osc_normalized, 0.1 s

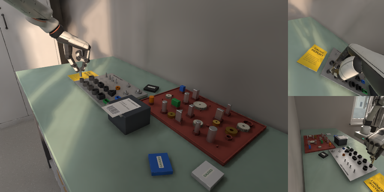R 572 552 92, 2 2 -100, 100 -3 2, 0, tips 21 52 176, 23 80 178, 9 64 90, -15 60 80, -31 59 72. Base. Camera 278 -319 394, 57 68 -46, 78 -63 3

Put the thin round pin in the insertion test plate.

[0.005, -0.001, -0.021, 0.000, 0.000, 0.000, 1.00, 0.000, 0.000, 0.000, 0.000, 0.000, 0.000, 0.000, 0.000, 0.000, 0.000, 0.000, 0.000, 0.000, 0.000, 0.000, 0.000, 0.000, 0.000]
